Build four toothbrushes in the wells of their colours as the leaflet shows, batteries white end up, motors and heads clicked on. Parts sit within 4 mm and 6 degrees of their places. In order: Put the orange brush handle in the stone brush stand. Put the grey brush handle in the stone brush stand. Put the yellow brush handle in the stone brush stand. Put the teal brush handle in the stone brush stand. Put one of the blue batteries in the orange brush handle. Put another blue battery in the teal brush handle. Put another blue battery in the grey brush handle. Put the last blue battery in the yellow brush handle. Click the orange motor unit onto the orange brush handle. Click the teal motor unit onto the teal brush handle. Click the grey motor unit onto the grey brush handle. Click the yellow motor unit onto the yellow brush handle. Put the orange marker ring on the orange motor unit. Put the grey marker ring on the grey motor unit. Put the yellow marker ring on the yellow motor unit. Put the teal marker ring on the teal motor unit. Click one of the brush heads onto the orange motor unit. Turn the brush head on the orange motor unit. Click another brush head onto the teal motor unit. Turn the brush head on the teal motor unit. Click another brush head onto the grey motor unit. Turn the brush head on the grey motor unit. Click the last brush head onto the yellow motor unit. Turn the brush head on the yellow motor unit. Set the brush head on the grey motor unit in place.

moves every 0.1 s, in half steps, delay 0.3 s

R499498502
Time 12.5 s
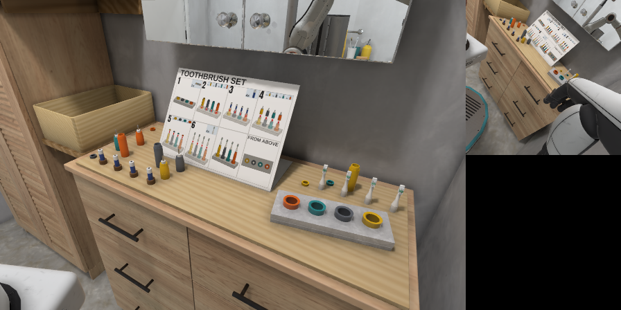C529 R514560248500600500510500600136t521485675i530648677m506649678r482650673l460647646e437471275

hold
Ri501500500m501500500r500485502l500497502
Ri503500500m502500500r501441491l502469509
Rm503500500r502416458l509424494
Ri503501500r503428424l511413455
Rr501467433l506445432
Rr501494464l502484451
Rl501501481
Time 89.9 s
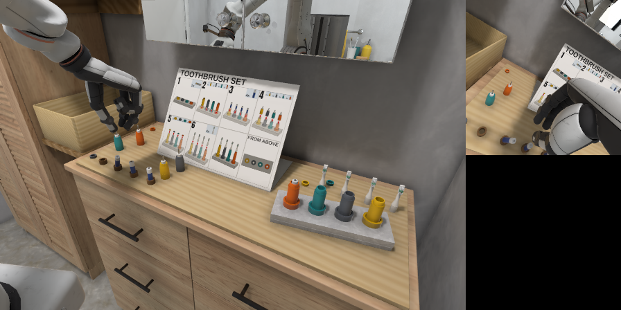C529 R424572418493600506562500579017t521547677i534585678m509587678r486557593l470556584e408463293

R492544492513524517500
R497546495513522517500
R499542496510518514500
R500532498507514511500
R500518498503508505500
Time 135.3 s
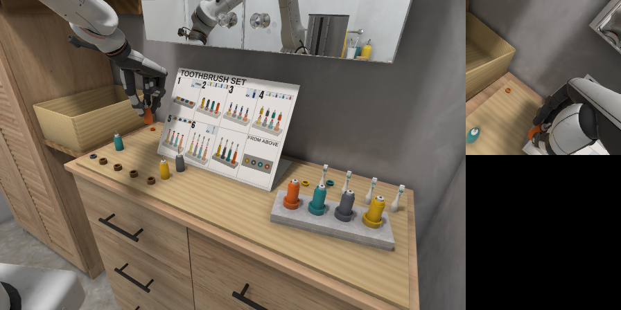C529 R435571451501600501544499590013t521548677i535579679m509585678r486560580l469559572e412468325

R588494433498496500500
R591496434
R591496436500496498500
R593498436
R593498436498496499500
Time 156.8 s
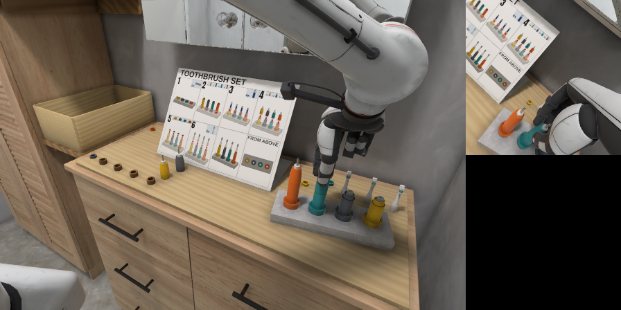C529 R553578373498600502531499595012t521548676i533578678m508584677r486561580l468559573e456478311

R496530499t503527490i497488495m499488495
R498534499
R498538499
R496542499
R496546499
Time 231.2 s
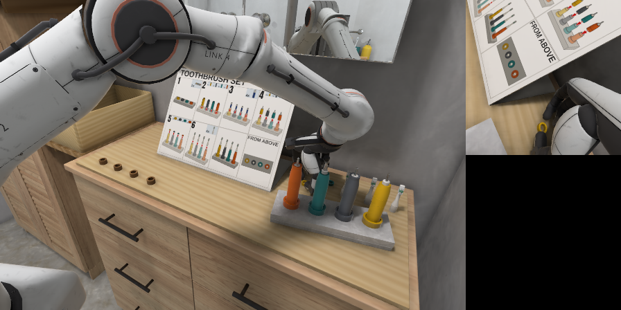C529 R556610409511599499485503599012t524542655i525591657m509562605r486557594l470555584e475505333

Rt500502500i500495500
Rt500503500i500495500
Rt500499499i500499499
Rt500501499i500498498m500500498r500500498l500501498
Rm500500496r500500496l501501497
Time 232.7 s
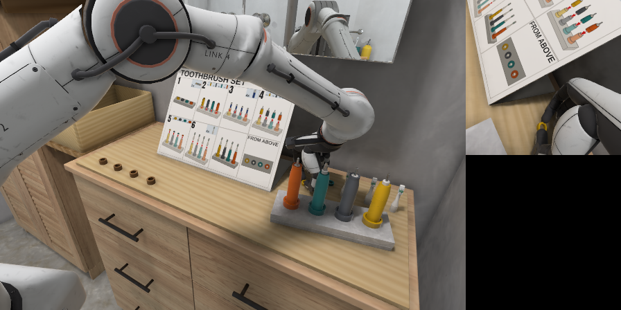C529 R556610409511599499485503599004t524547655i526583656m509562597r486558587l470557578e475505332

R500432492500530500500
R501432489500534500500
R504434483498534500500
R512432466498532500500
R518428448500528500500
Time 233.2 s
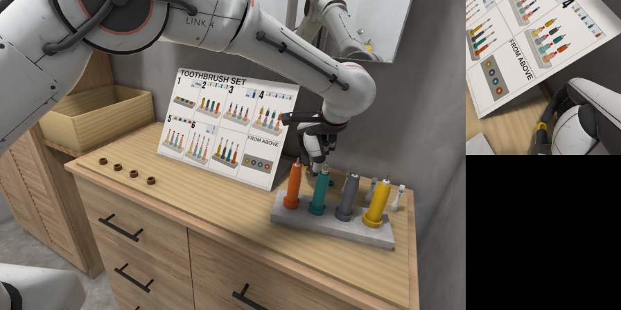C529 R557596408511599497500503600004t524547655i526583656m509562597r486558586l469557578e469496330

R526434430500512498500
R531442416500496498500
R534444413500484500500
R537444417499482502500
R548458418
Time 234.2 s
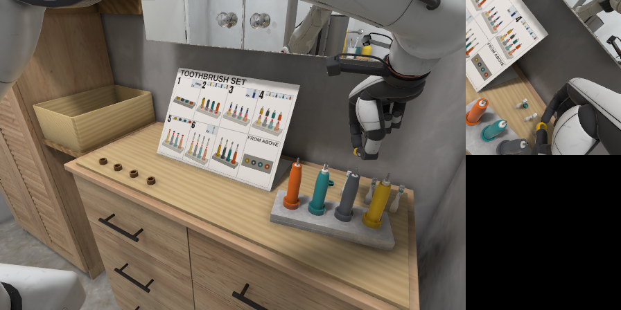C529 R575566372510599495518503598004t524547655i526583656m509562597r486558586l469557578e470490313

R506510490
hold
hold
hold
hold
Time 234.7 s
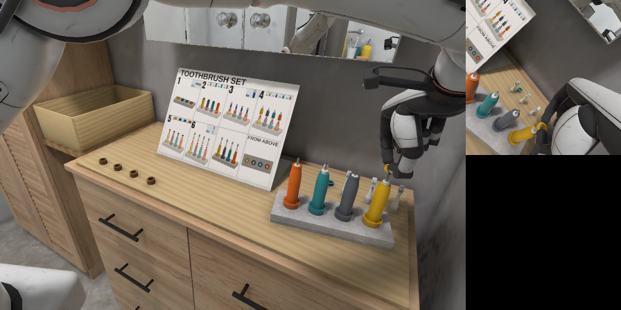C529 R582569363509599495523503597004t524547655i526583656m509562597r486558586l469557578e473493311

hold
R498498500t500503498i500499500m500501499
hold
hold
hold
R499500502492500502500
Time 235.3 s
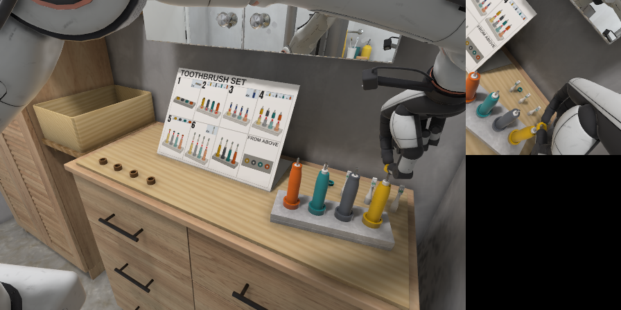C529 R582569363510599495523503597004t524547655i526583656m509562597r486558586l469557578e473492311

R499502504481500507500
R501504506481500507500
R500506502490502502500
R498508499
R498508499
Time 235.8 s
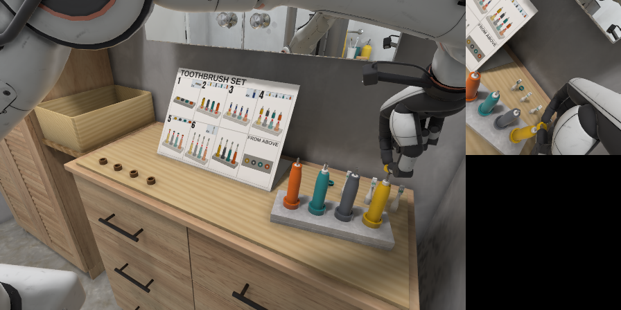C529 R582569363507599488523510597004t524547654i525583657m509563596r486558586l469557578e475495313

R498508500
R498508500
R498508499
R498508499
R498508499
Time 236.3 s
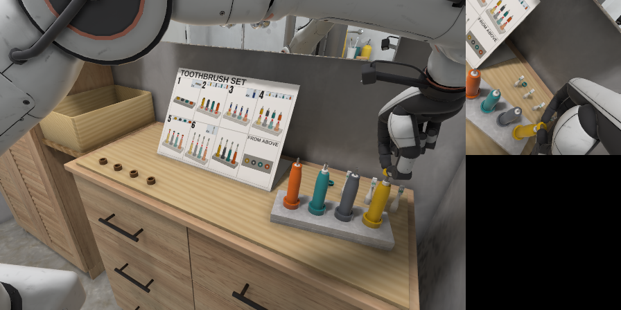C529 R582572364506599484524514596004t524547654i525583657m509563596r486558586l469557578e476497315

R498510499
R498510499
R498508499
R498508499
R498508500
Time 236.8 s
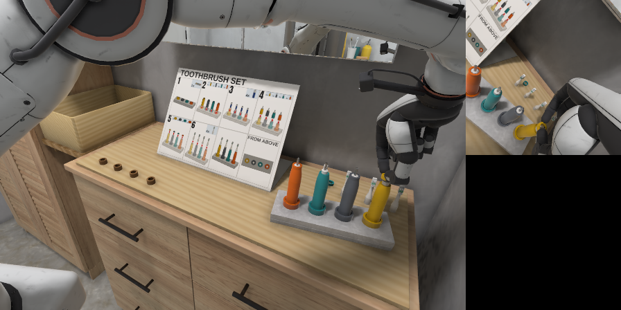C529 R582574364506599484524514596004t524547654i525583657m509563596r486558586l469557578e476497315

R498506500
hold
hold
hold
Rt500501500
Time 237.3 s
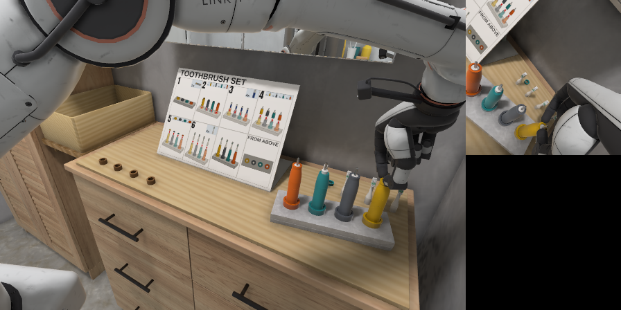C529 R582577364506599484524514596004t524547654i525583657m509563596r486558586l469557578e476498315

Rt500499500i500499500
Ri500501500
Rt500498500i500502500
Rt500498500i499503500
Rt500495500i499506500m500500502r500500502l500500501
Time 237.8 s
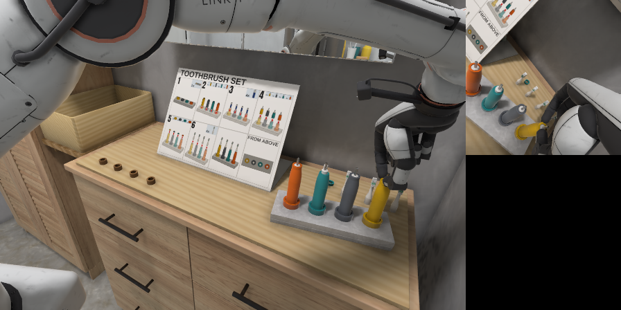C529 R582577364506599484524514596005t524546654i525583657m509563596r486558586l469557578e476498315

Rt500495500i499508500m500500503r500500503l500500502
Rt500497500m500500503
Rm500500503r500500503l500500502
Rm500499506r500500503l500500502
Rr500500503l500500502
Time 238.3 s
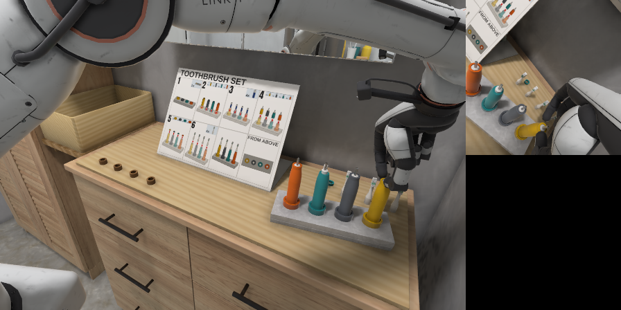C529 R582577364506599484524514596014t524541654i524591657m509562599r486558589l469557580e476498315

Rm500500503r500500503l501500502
R498494499m500500501
R498484499l501499501
R498468499m500500501
R498454499l501499501
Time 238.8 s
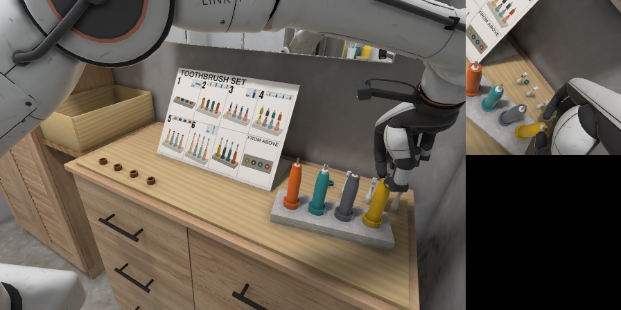C529 R582577364506599484524514596015t524541654i524593657m509562605r486558593l469557583e476498315

R498444507
R494442518502500501500
R487462540507502502500
R483502564511504501500
R481534581513504501500
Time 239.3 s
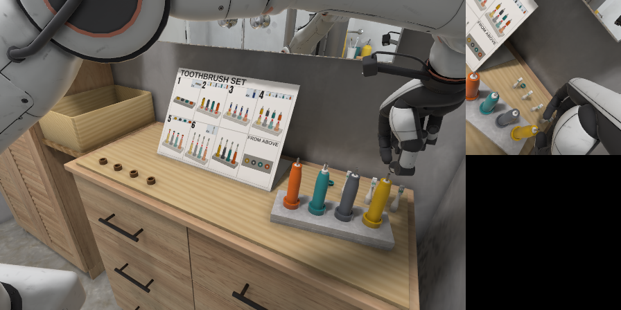C529 R582565366506599485524513596015t524541654i524593657m509561605r486557594l470556584e476497315

R480546583515506500500
R479546581514508499500
R479542581516508498500
R480542585516506500500
R484542586516504500500
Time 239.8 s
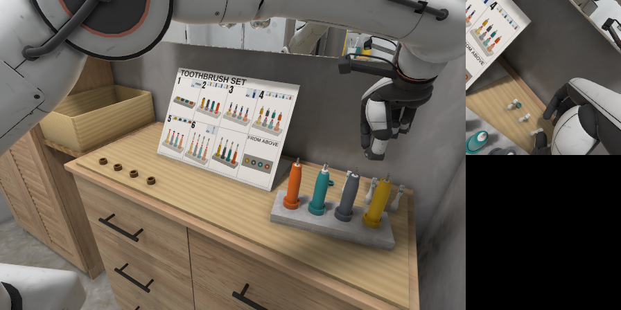C529 R578571384504600495528504596015t524541654i524593657m509561605r486557594l470556584e475497319

R488546575514502499500
R490550558512500497500
R494550532508500498500
R496538516506502499500
R499522502
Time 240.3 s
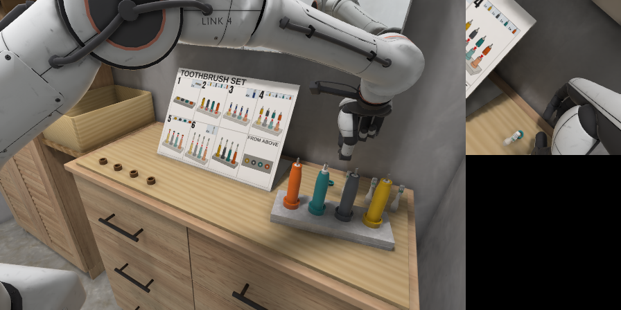C529 R575584407504600507531492595015t524541654i524593657m509561605r486557594l470556584e475502327

R498506499504500499500
hold
hold
hold
hold
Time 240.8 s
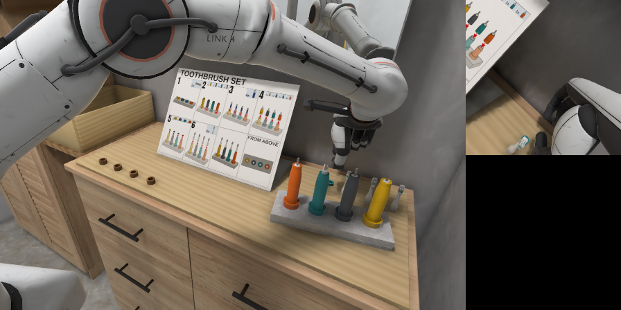C529 R574590410504599510532489594015t524541654i524593657m509561605r486557594l470556584e476503328

R500506498
R500516498
R500528498
R498536499
R498540499
R498542499
R498542499
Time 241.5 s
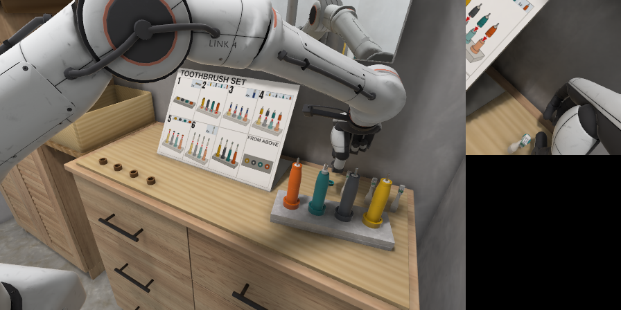C529 R575594409504599510532489594015t524541654i524593657m509561605r486557594l470556584e477504328

R498538499
R498522499
hold
hold
hold
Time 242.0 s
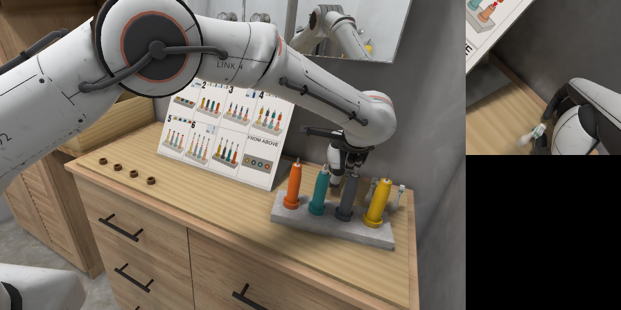C529 R575605409504599510532489594015t524541654i524593657m509561605r486557594l470556584e479509330

R498498499500498500500
R498500499
R500504498
R498506499
R498508499
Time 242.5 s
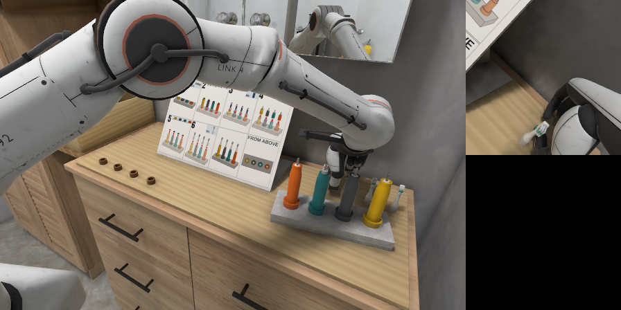C529 R575606409504599510531489594015t524541654i524593657m509561605r486557594l470556584e479509330

R498506499
R498506499
R498506499
R498506499
R498506499
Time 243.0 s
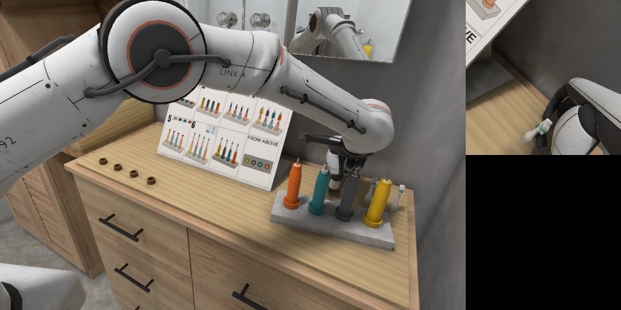C529 R575609409504599510531489594015t524541654i524593657m509561605r486557594l470556584e480510330

R500506498
hold
R498498499t500500501
hold
hold
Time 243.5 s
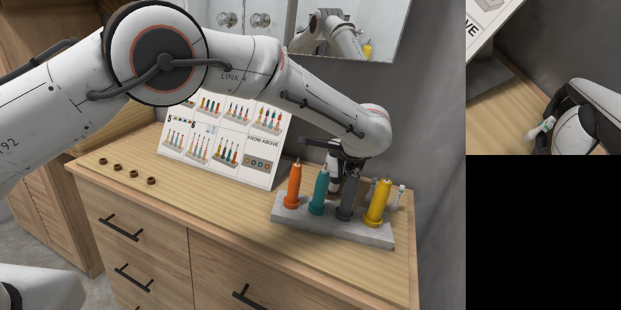C529 R575611409504599510531489594015t524541654i524593657m509561605r486557594l470556584e480511330

hold
Rt501499501
hold
Rt500502501i500497500
Rt500504500i500494499
Rt500504500i501494500
Ri501495500
Rt500502500i500495500
Rt500502500i500495500
Rt500503500i500495500
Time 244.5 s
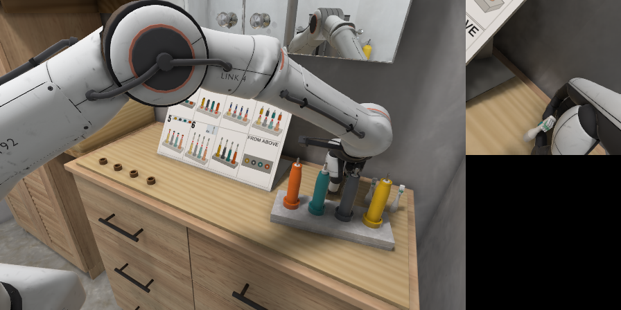C529 R574611409504599510531489595009t524544655i525588657m509561605r486557594l470556584e480511330

Rt500504500i500498500
Rt500501500i500498499
Rt501501499i501498498m500500496r500500497l500500498
Rt501502499i501496498r500500496l500500496
Rm500500495r500500496
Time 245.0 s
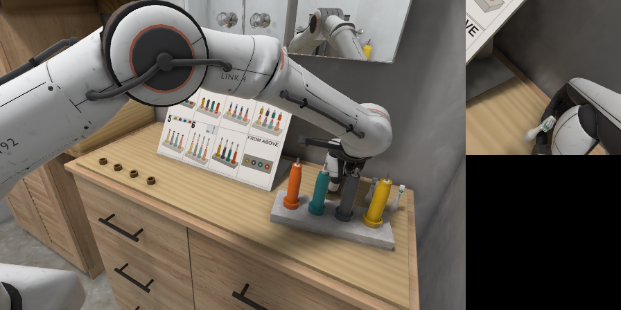C529 R574610409504599510531489594005t524546655i525583657m509561605r486557594l470556584e480511330

Rm500500496r500500496l501501497
hold
Rm500501497r500501497l500501498
R498496499
R498482499
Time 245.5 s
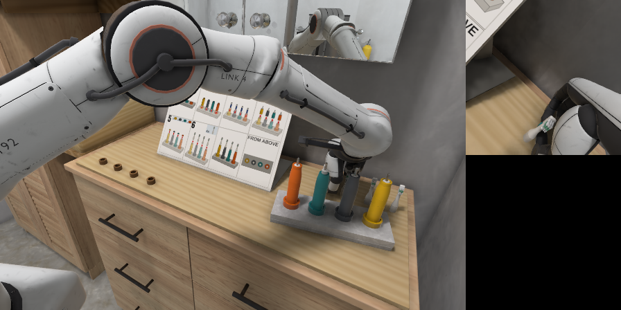C529 R575611409504599510531489595005t524546655i526583657m509562599r486557589l470557580e480511330

R500462498
R500442500
R498430500
R498420499
R497412497
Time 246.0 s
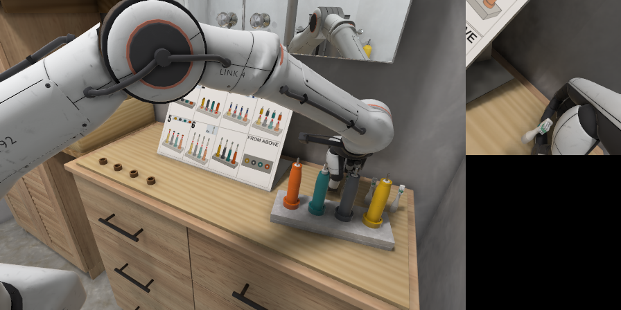C529 R575606409504599510531489594005t524546655i526582657m509563597r486558587l469557578e479508329

R493406489
R484406479
R470420456
R455438435
R450450422
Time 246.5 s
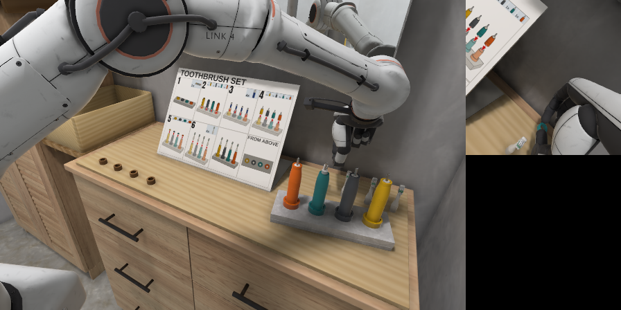C529 R574586409504599510531489594005t524546655i526582657m509563597r486558587l469557578e475501327

R451452419
R452458417
R454466415
R459482418
R466500430
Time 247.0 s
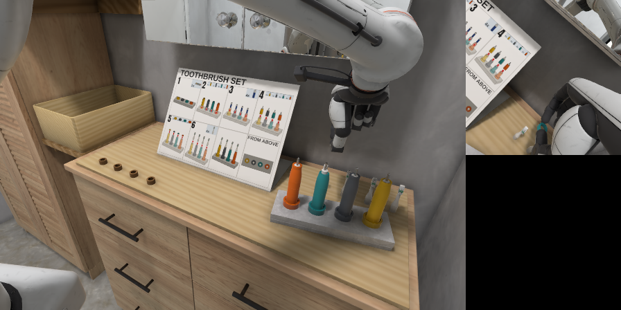C529 R562568390505599511531488594005t524546655i526582657m509563597r486558587l469557578e458481315

R481518455
R490526478
R497518495t501503498i500498500
hold
hold
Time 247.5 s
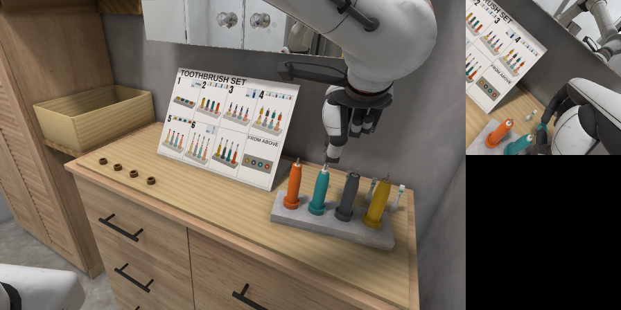C529 R554566374505599511531488594005t524546655i526582657m509563597r486558587l469557578e451475308

hold
R496498501502500500500
R494498500509500494500
R493500496514500490500
R493504496511502493500
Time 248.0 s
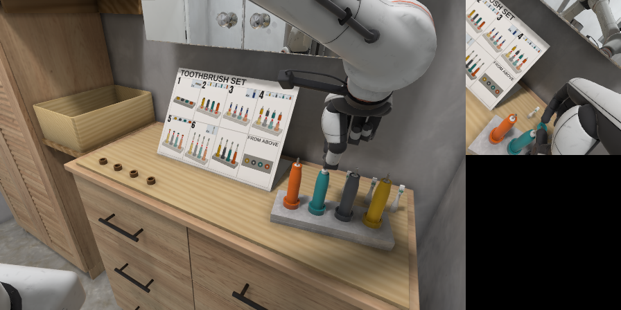C529 R554569373504599510531489594005t525546654i526583658m509563597r486558587l469557578e452475308

R498508499
R498510500
R498510500
R496510499
R496508501
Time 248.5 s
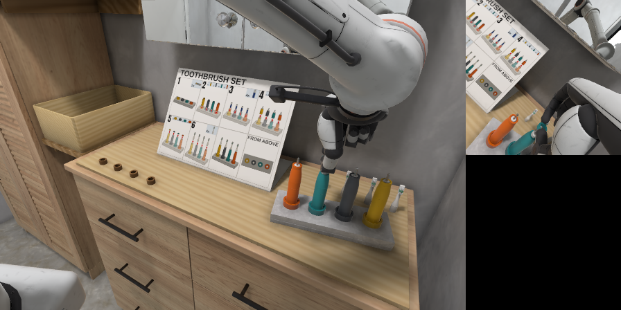C529 R553569373509598517531481593005t525546654i526583658m509563597r486558587l469557578e450474307

R498508500
R498508500
R498510499
R498508499t499502500i500497498
R498508499
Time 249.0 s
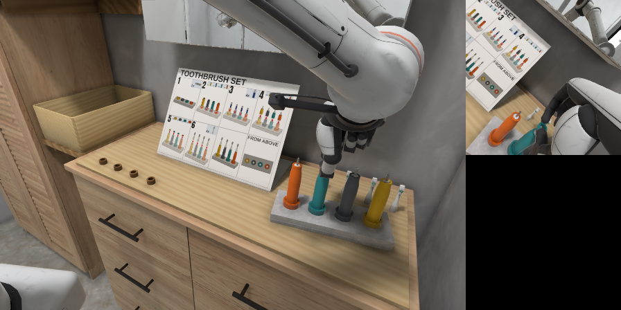C529 R553573373508598517531481593005t525546654i526583658m509563597r486558587l469557578e451475307

R498508500
R498510500
R498508500
R498506500
R496500499
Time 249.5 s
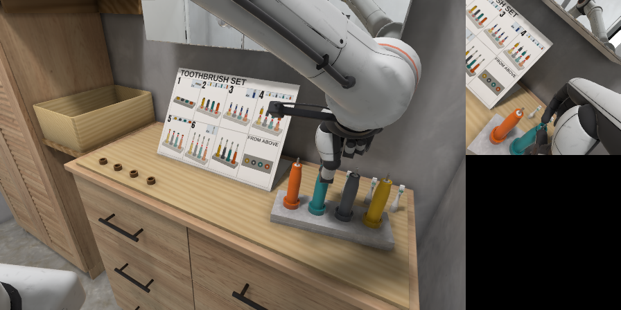C529 R553575373509598517531481593005t524546655i526582657m509563597r486558587l469557578e452475307

hold
hold
hold
Ri500498499
Rt500501500i500499500
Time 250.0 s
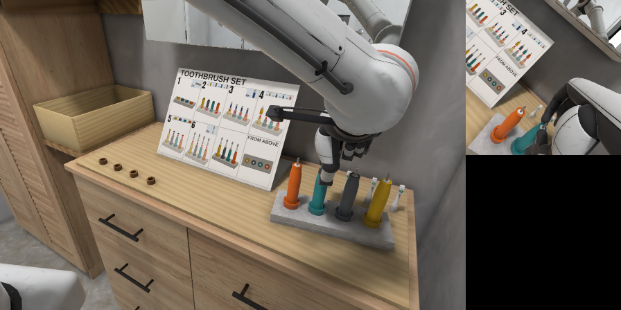C529 R553577373509598517531481593005t524546655i526582657m509563597r486558587l469557578e452475307

Rt500499500i500501500
Rt500498500i500502500
Rt500497500i500503500
Rt500496500i499504500
Rt500494500i499508500m500500502r500500502l500499502
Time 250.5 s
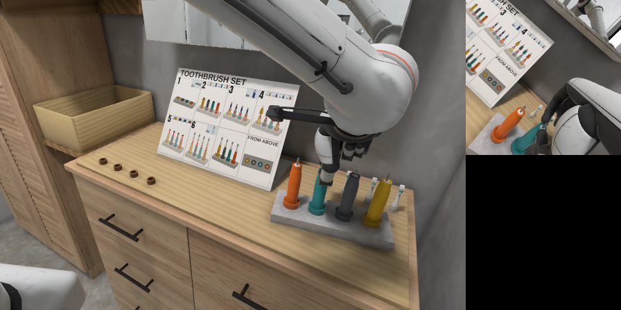C529 R553577373509598517531481593006t524546655i526583657m509563597r486558587l469557578e452475307

Rt500496500m500500503r500500503l500500502
Rt500499500l500500502
Rm500499506r500500503l501500502
Rr500500503l501500502
Rm500500505r500500503l500500502
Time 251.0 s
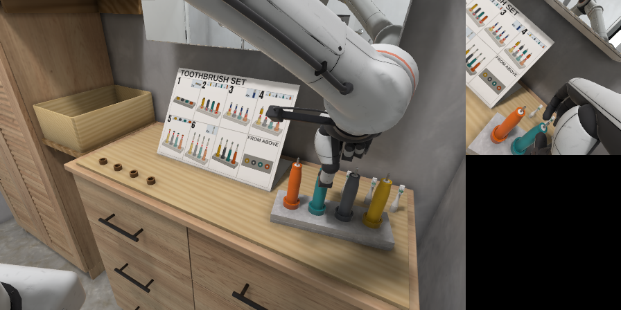C529 R553577373509598517531481593016t524540655i525591657m509562599r486558589l469557580e452475307

Rr500500503l500500502
R498490500r500499502
R498478500l501499501
R498462499l501499501
R498452499
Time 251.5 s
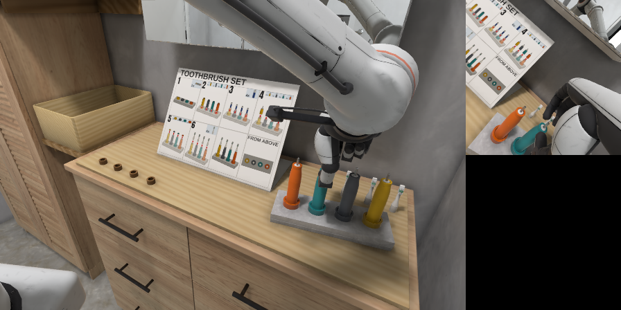C529 R553577373509598517531481593015t524541655i525592657m509562605r486558593l469557583e452475307

R500452500
R498462500
R498474500
R498482500
hold
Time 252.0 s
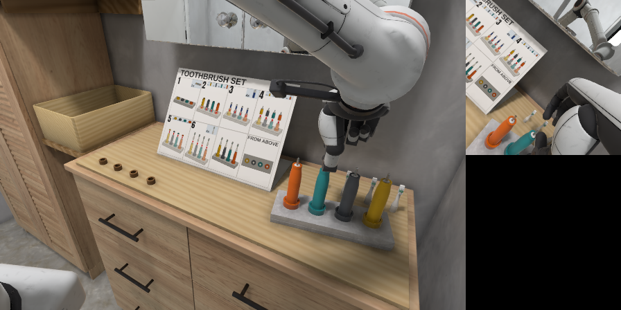C529 R553567373509598517531481593015t524541655i525592657m509562605r486557594l470556584e449473307

hold
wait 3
Rt501496505i499506507m499500506
Rt500481517i499523518m498501527
Rt500460522i502542520m497530558
Rt501454515i505543512m497576564
